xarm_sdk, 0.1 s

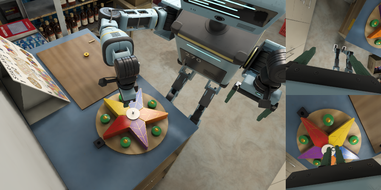R 561 -140 111, 0 0 -100, -56 -83 0, 14. L 377 251 238, 0 0 -100, 0 -100 0, 110. Base. Camera 934 151 784, -53 -30 -79, -59 80 9
right.set_servo_cartesian([561.2, -140.2, 111.5, 179.9, -0.1, -33.9])
right.set_gripper_position(109)
left.set_servo_cartesian([376.6, 251.4, 237.9, -180.0, 0.0, 0.0])
left.set_gripper_position(850)
base.move(0.0, 0.0, 0.0)

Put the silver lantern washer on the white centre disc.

right.set_servo_cartesian([554.5, -107.1, 113.9, 180.0, 0.0, -33.9])
right.set_gripper_position(0)
left.set_servo_cartesian([376.5, 251.4, 238.0, -180.0, 0.0, 0.0])
base.move(-0.1, -0.2, 0.0)
